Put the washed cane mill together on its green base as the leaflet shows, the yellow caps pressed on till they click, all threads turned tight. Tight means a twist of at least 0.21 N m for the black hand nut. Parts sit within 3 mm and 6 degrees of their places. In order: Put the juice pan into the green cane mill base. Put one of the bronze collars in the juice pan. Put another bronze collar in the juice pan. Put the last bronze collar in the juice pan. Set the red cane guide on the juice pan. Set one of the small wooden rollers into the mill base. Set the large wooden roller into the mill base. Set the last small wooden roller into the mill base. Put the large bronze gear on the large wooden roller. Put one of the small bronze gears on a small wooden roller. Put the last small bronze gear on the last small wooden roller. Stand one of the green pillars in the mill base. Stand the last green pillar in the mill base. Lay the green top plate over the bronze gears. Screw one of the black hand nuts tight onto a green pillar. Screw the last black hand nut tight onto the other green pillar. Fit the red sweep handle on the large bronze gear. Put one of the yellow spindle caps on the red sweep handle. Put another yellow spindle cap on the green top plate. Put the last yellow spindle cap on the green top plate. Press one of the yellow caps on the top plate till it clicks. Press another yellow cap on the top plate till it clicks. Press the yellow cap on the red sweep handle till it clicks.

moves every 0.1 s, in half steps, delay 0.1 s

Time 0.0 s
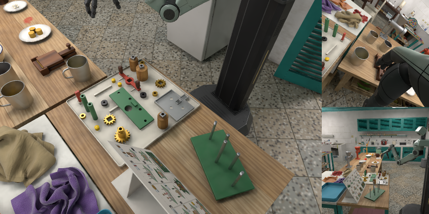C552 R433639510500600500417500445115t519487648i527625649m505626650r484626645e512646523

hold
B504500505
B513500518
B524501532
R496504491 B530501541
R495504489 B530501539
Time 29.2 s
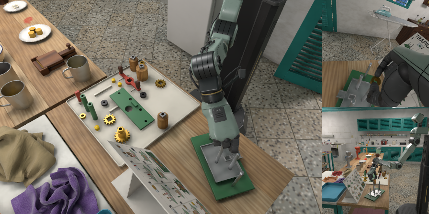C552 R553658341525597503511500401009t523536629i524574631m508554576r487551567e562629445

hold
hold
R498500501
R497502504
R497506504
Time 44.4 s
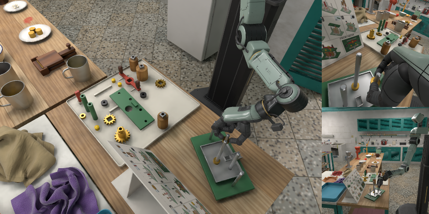C552 R559681354483594470413500549008t523536628i524574631m508553578r487551570e590633445

R500568500t501504498i501494497
R500564500t501505497m500501498r500501498
R500546500t500506497i501493497
R501526502t500507497
R501510502
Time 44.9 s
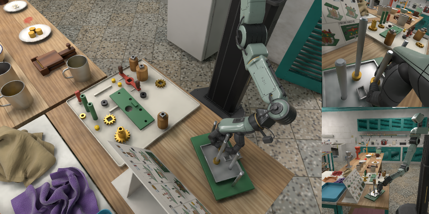C552 R559697354483594470413500549009t524536629i524574631m508554576r487552568e590632444

Rt500505498i501495498
R500500500t500503498i501496498
Rm500500501r500499501
Rt500502499i500497499
Rt500501500i500499500r500500501
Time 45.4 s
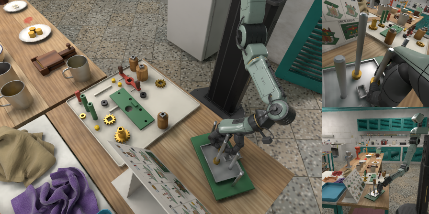C552 R559698354483594470413500549009t524536628i524574631m508554577r487551568e590632444

R500498500t500499500i500501500m500500499r500501499
Rm500500499
R500494500t500498500i500502500
R500474500t499497500i499505500m500499505r500498504
R498452501t499498500i499504499m500500507r500497508
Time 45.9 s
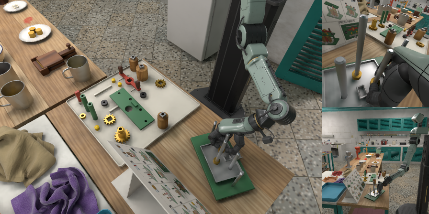C552 R559697354483594470413500549011t523535629i524575631m508554576r487552568e590632444

R500436500t499500500m500500507r500497508
R500428500m500500507r500499507
R500426500m500499506r500499505
R500430500m500499505
R500438500
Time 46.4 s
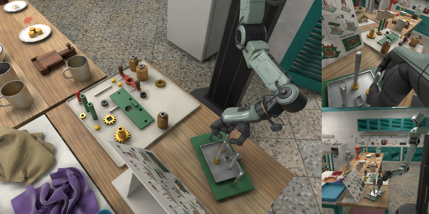C552 R559678354484594470413501549013t522534629i523579630m508553587r487548579e589633445

R499452498
R499474498
R500492500
hold
hold
R500496500
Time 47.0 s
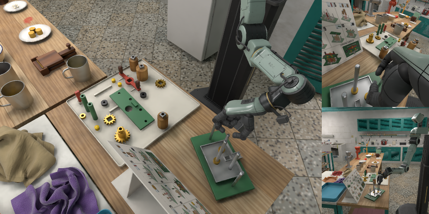C552 R559670354483594470413500549013t522534629i523579630m508552589r487548579e590632444

R500482500e500482500
R500466500e500464500
R500458500e500456500
R501462502e500458500
R500474500e500470500
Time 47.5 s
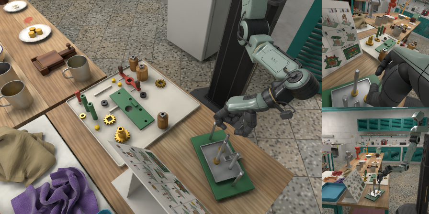C552 R559663354483594470413500549013t522534629i523579630m508552589r487548579e590626444

R500490500
hold
hold
hold
R498482501
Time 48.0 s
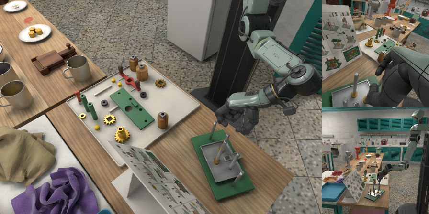C552 R559660354483594470413500549013t522534629i523579630m508552589r487548579e590622444

R498464501
R500450500
R500446500503498501500
R500454500
R500470500500500500500
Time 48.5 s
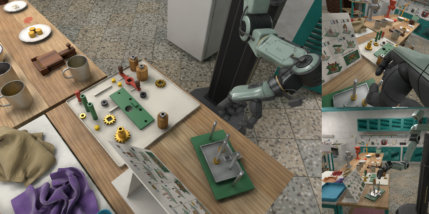C552 R559650354483594470412500548013t522534629i523579630m508552589r487548579e590621442

R500486500
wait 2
R500500500
hold
B500500496
B500500490
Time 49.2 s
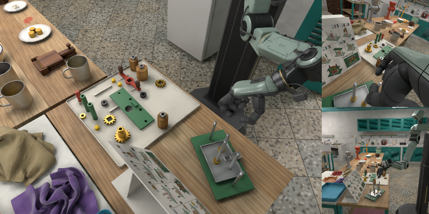C552 R559646354483594470412500548013t522534629i523579630m508552589r487548579e590620441

B500500482
B500500475
R496500500 B500500468
B500500462
B500500456
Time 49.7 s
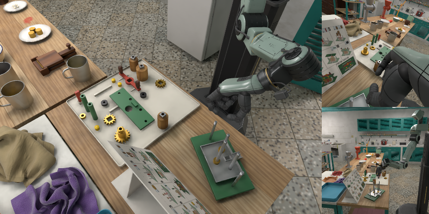C552 R547646357481594472416500555013t522534629i523579630m508552589r487548579e584620442

B500500451
B500500446
R498498501 B500500442
B500500439
B500500436
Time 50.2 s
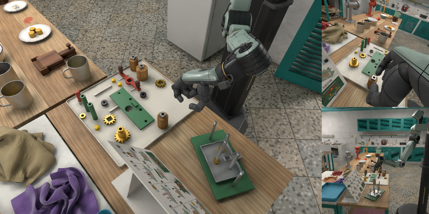C552 R517646370476594476428500570013t522534629i523579630m508552589r487548579e571620446

B500500434
B499500433
B499500433
R500500503 B500500434
B500500435
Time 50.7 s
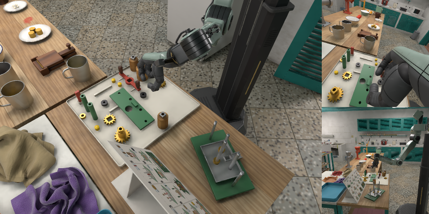C552 R484646396471594482448500585013t522534629i523579630m508552589r487548579e555620456

B500500436
B500500439
B500500443
B500500448
R503500499 B500500453
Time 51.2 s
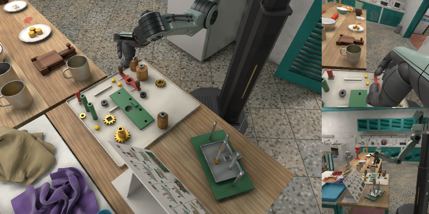C552 R459646427468594490470500595013t522534629i523579630m508552589r487548579e542620468

R501500498 B500500458
R501500498 B500500464
B500500470
B500500477
B500500484
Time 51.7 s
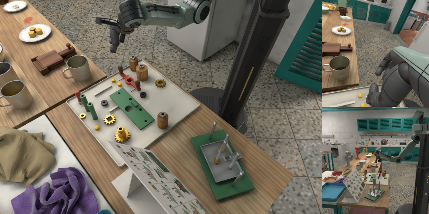C552 R447646449466594495485500599013t522534629i523579630m508552589r487548579e536620478

R503500496 B500500491
B498500497
B491500500
R500498500 B480500501
B470500500
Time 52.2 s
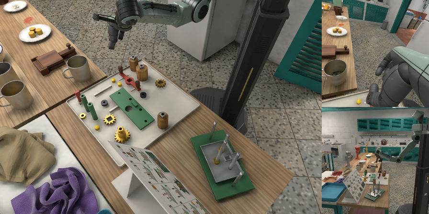C552 R446647453466594496488500599013t522534629i523579630m508552589r487548579e536620479

B461500499
B453500499
B447500499
B444500499
B443500499
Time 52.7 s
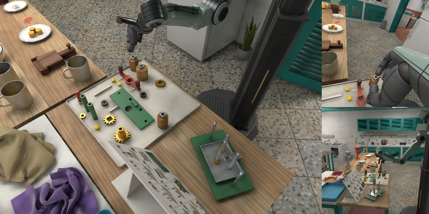C552 R469646448466594496488500599013t522534629i523579630m508552589r487548579e558620474

B443500500
B446500500
B451500500
B458500500
B466500500
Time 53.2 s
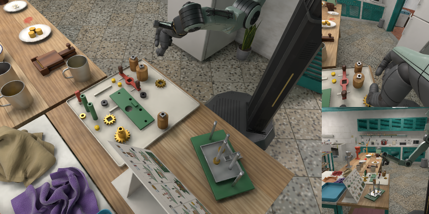C552 R499646441466594496488500599013t522534629i523579630m508552589r487548579e587620467

B475500500
B485500500
B496500501
B502500506
B505500513
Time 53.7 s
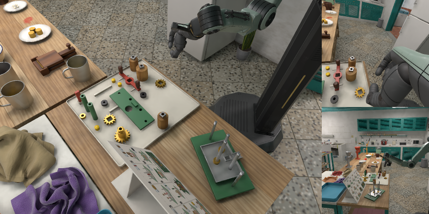C552 R510646439466594496488500599013t522534629i523579630m508552589r487548579e599620465

B507500521
B509500527
B511500534
R500500498 B514500540
B516501545
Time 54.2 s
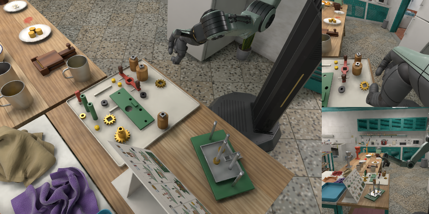C552 R511646427466594493480500598013t522534629i523579630m508552589r487548579e598620460

B518501550
B519501554
R503500499 B521501558
B522501562
B523501564
